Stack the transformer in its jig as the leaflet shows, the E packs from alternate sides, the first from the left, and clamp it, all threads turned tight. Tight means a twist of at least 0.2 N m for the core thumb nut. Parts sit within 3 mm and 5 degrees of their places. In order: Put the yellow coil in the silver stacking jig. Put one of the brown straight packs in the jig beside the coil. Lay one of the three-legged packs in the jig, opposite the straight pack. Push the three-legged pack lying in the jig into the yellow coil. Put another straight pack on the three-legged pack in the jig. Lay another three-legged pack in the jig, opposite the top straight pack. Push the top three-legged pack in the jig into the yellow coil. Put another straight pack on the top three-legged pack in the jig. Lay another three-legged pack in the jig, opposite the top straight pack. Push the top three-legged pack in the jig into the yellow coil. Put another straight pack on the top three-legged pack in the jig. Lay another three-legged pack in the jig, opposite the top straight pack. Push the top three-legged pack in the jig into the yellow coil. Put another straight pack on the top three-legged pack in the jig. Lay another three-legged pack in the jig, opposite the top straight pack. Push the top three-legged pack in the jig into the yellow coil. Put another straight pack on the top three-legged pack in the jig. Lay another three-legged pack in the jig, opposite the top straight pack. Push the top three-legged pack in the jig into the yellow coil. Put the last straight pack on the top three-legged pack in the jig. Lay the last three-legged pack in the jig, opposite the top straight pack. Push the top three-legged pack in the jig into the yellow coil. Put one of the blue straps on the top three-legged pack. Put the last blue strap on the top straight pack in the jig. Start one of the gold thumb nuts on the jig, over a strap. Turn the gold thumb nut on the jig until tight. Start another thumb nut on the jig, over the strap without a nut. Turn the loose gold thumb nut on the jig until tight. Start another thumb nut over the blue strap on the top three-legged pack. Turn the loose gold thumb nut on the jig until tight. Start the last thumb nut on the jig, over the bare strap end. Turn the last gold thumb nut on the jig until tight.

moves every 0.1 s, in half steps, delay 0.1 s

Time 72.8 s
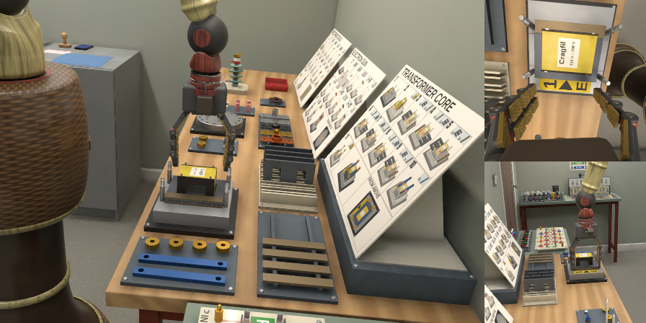C524 R488602480501600500400501491100e442441491

R542442441500452500500
R559470419499442502500
R567494410499436502460
R567502410500436500460
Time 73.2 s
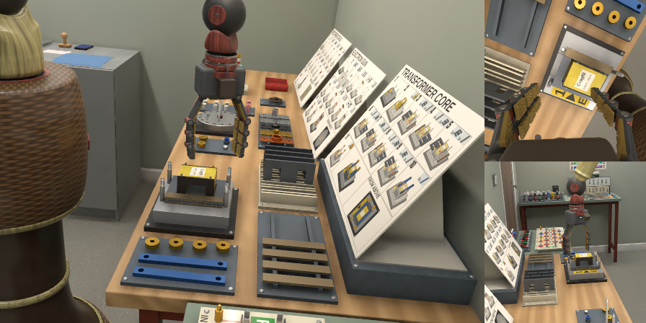C524 R497592467500600500410500456088e437438487

R563506412498436499460
R561510413497436497460
R559520416498436499460
R560530417498436499466
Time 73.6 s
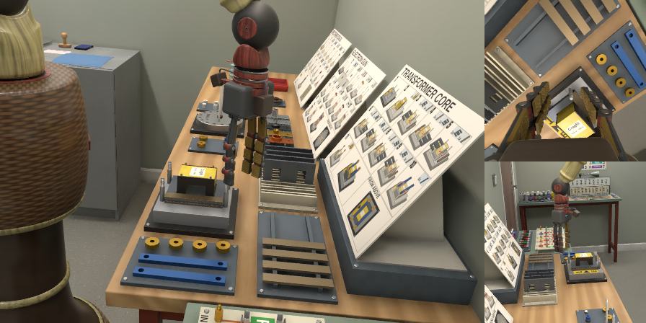C524 R511595448500600500440500420053e444446477

R558542420498436499500
R551552431497438497500
R533558452498446496500
R518554473498456496500
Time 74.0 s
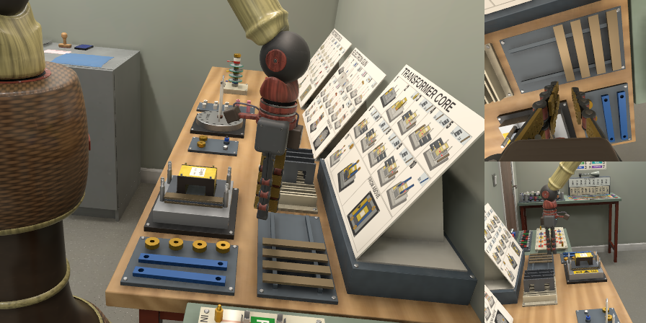C524 R522605432500600500481500402023e453461467

R505534491498476499500
R500510500498492499500
hold
hold
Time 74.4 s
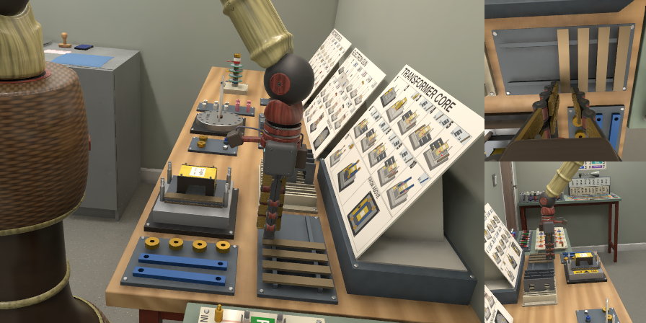C524 R524611430501600500496500400023e456468464

R497496500
hold
R497504500
R497516500
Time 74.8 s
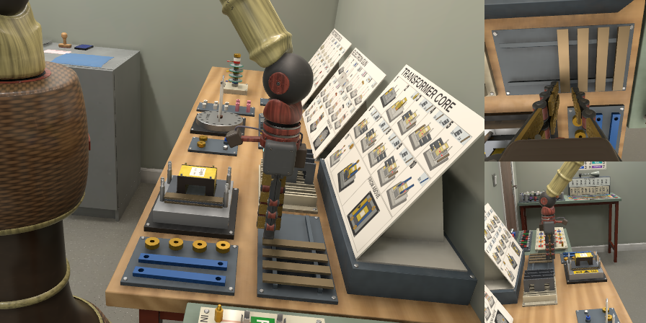C524 R524611429501600500496500400023e456468464

R496524502
R499522502
R499512502
R497502500
